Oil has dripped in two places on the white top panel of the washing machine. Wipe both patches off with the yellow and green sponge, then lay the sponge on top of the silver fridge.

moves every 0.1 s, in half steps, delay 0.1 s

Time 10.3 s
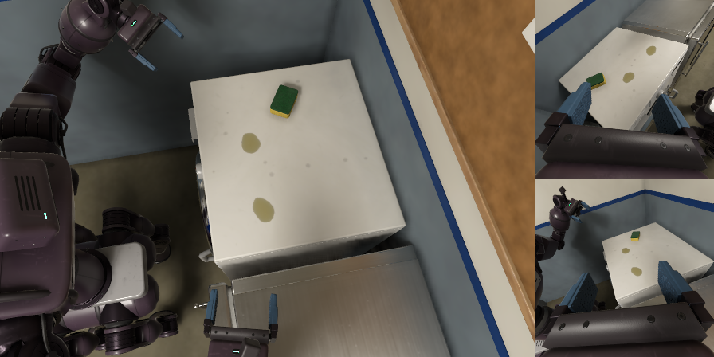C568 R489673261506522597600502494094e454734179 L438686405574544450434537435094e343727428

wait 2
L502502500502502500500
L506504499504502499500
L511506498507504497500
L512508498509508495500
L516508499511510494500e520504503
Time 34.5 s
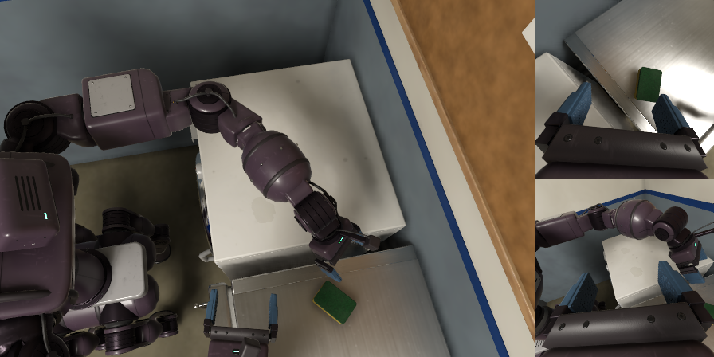C568 R488673261506522597600502494094e455734179 L546716282549578461438500421094e467684367

hold
hold
hold
hold
hold
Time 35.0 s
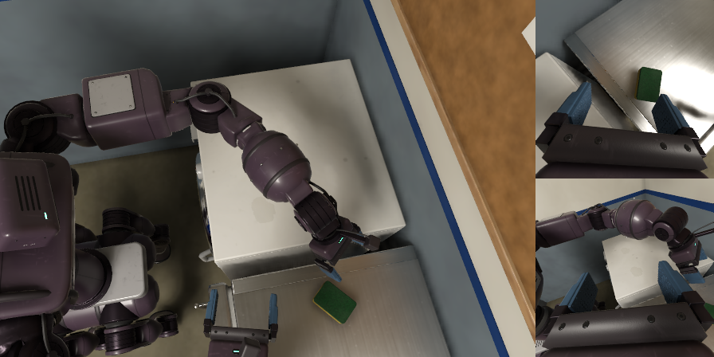C568 R488673261506522597600502494094e455734179 L546716282549578461438500421094e467684367

hold
hold
hold
hold
hold
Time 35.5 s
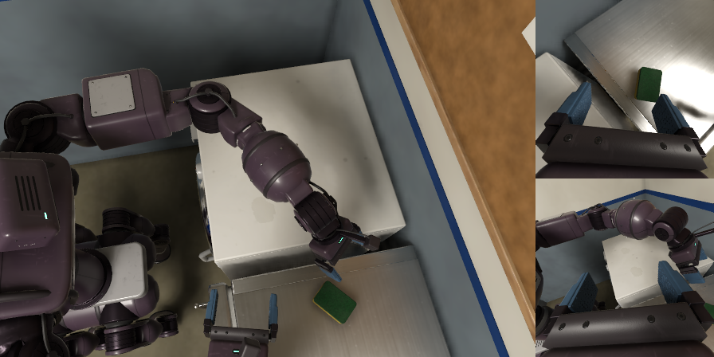C568 R488673261506522597600502494094e455734179 L546716282549578461438500421094e467684367

done
